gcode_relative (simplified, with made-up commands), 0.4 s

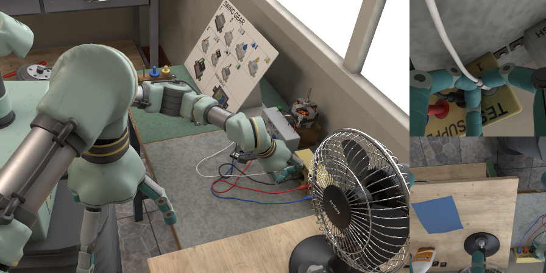R 258 -302 396, -1 0 -100, 34 94 0, 142, tips 0 -82 147, 71 41 147, -71 41 147. L 702 149 36, 60 20 -77, -25 97 6, 4, tips 0 14 133, 6 -5 132, -3 -8 131. Camera 314 -678 881, 12 75 -65, 99 -11 7

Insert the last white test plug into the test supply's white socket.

T1 G91 G1 X0.4 Y0.2 Z0.1
T2 G91 G1 X-6.1 Y-1.5 Z3.4 A1.0 B-1.8 C0.0 S23.8
T2 M100 (thumb) 0.0 16.5 5.7
T2 M100 (index) 22.3 -12.0 8.5
T2 M100 (middle) -19.1 -8.6 9.0
